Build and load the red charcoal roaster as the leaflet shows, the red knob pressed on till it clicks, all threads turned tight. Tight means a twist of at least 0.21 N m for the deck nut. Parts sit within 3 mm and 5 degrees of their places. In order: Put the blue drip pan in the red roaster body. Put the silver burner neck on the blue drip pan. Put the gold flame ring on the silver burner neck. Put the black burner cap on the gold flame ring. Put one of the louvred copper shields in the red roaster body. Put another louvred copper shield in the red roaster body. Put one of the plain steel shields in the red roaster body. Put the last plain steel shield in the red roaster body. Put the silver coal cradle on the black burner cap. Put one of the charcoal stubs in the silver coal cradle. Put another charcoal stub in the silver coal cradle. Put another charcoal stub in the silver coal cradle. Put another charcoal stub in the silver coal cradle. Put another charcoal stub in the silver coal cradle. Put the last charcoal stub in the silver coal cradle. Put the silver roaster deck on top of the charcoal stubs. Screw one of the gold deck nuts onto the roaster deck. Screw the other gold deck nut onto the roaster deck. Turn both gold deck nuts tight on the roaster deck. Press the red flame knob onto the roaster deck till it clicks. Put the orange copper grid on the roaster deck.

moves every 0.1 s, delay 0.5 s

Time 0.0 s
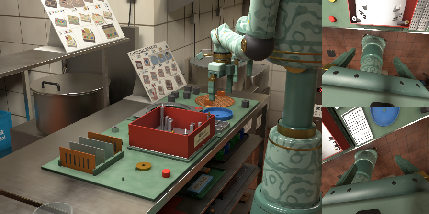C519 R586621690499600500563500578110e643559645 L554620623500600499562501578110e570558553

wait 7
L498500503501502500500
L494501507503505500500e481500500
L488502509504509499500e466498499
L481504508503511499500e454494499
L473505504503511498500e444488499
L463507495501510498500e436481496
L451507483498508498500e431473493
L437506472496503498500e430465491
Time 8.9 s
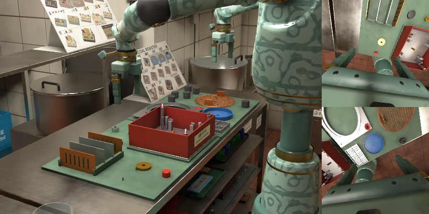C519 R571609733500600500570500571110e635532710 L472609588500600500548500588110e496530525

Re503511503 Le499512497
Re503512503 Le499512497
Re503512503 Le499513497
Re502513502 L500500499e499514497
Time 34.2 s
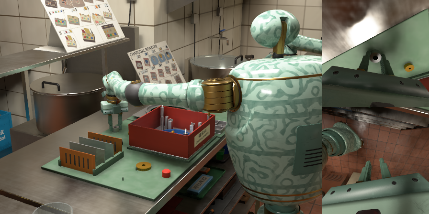C519 R638637702501600500511500599025e707598687 L449676686500600500593500536029e479615620

L530454483
L541465478
L548477473
L552489470
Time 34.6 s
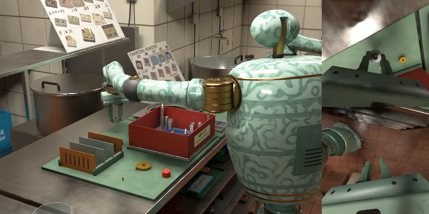C519 R638637702501600500511500599025e707598687 L450663685500600500593500536029e477610618

L554496469499500499500
L555499470
L555500470
L555502470
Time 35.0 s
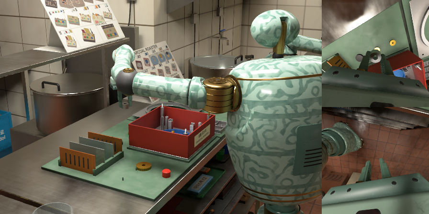C519 R638637702501600500511500599025e707598687 L463646678499600501593500536029e472600608

L553506471
L548513473
L539519478
L527524485
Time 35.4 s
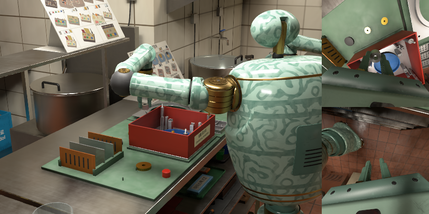C519 R638637702501600500511500599025e707598687 L485644666499600501593501536029e469598597

L516524492
L507518496
L502511499
hold
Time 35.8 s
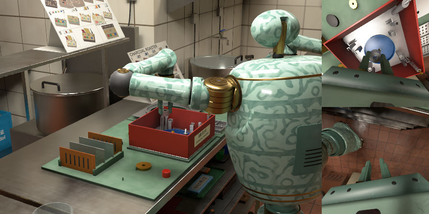C519 R638637702501600500511500599025e707598687 L505648655499600500593501536029e468597593

hold
hold
L501500499
L501503500
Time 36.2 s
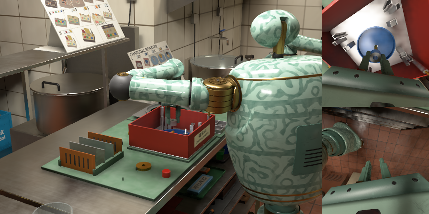C519 R638637702501600500511500599025e707598687 L511656652500600500593500536029e468600594

L500505501
L500505501
L500505500
L501505500
L500505500
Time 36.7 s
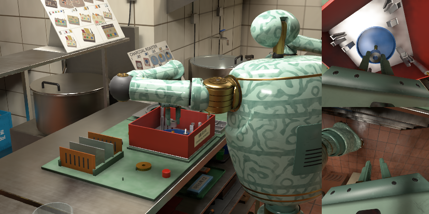C519 R638637702501600500511500599025e707598687 L511657652500600500593500536029e468601594

L500505500
L500504500
L501504500501500500500
L500504500
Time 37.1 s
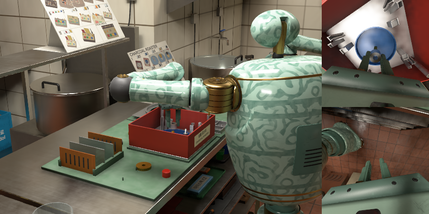C519 R638637702501600500511500599025e707598687 L511660652500600500593500536029e468602594

L500503499
L500503499
L500504500
L500503500
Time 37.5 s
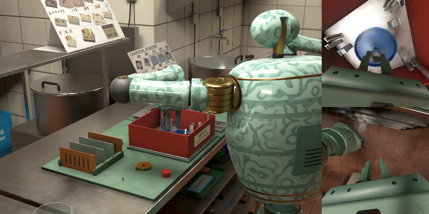C519 R638637702501600500511500599025e707598687 L511662652500600500593500536029e468603595

hold
hold
L501507499
L501514500
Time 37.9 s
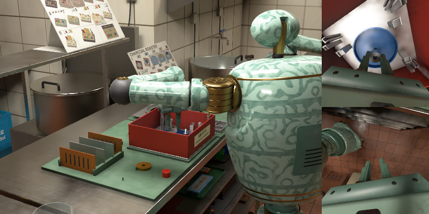C519 R638637702501600500511500599025e707598687 L511664652500600501593500536029e468604594

L500515500
L500512499
L500509499
L500507500
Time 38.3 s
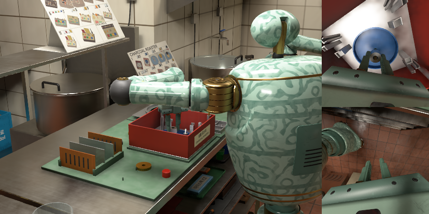C519 R638637702501600500511500599025e707598687 L511664652500600501593500536029e468605594

hold
hold
L501500499
hold
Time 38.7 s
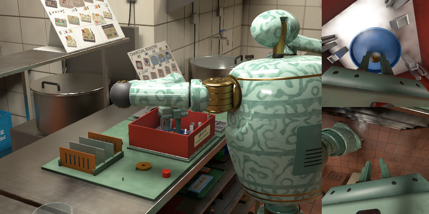C519 R638637702501600500511500599025e707598687 L511670652500600501593500536029e468608595

L500500499500500500525
hold
hold
hold
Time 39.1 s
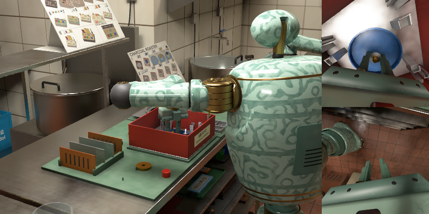C519 R638637702501600500511500599025e707598687 L511672652500600501593500536029e468609595

L500498500
L500490500
L500480500
L500465500
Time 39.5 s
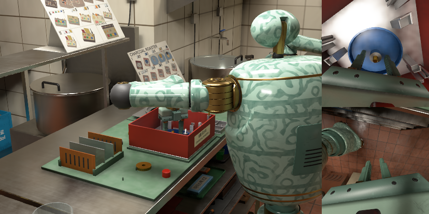C519 R638637702501600500511500599025e707598687 L511672652500600501593500536054e468609595

L500454500
L500449500499500500500
L500451499
L500457499
L500466500
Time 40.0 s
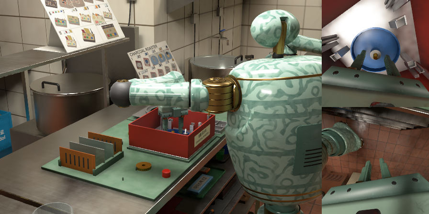C519 R638637702501600500511500599025e707598687 L511666652500600501593500536054e468607594

L500476500
L500485500
L500492499
hold
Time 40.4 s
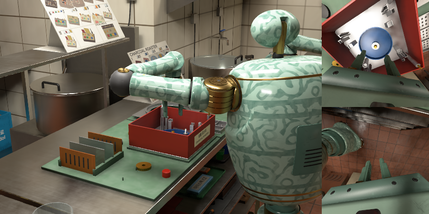C519 R638637702501600500511500599025e707598687 L511646652500600500593500536054e468597594

hold
hold
B500500503
B501499513
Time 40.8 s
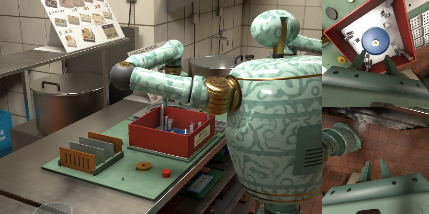C519 R638637702501600500511500599025e707598687 L511637652500600500593500536054e469591594

B501497528
L500500500 B502496544
B502496556
B503495565
B503494572
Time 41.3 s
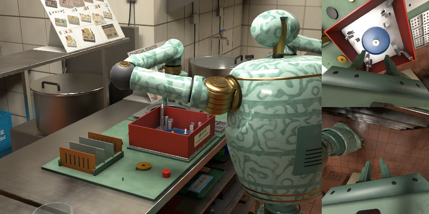C519 R638637702500600500510500599025e707598687 L511637652500600500593500537054e469591594

B504493576
B504494576
B503494572
B503495565
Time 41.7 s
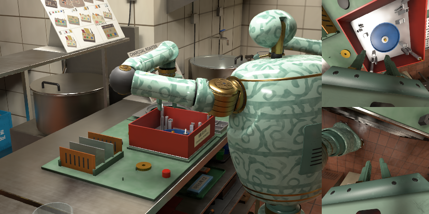C519 R623637707500600500497500600025e696598699 L504637640500600500587500549054e470591579

B502495556
B502496544
B501498530
B501499514
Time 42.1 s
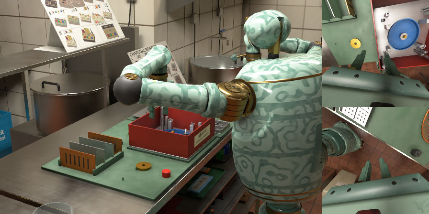C519 R598637710501600500475500597025e671598718 L497637618500600500575500566054e476591553

hold
hold
hold
hold
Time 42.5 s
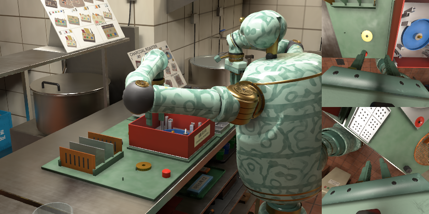C519 R581637708501600500461500592025e650598728 L494637603500600500564500577054e485591533

L496508498500498500520
L492518497500494500500
L487531495500490500500
L482541493500487500500
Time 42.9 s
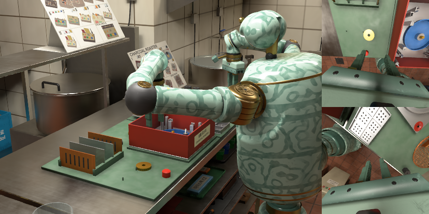C519 R580637708501600500460500592025e647598729 L494637601500600500563500578054e486591530

L480546492500487500500
L482545493500488501500
L488540495500491501500
L493533498501495501500
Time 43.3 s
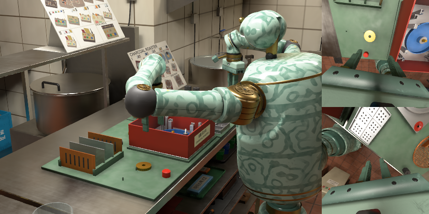C519 R580637708501600500460500592025e647598729 L492642601500600500558500581074e486593529

L497524499
L499515499
L500507499500500500500
hold
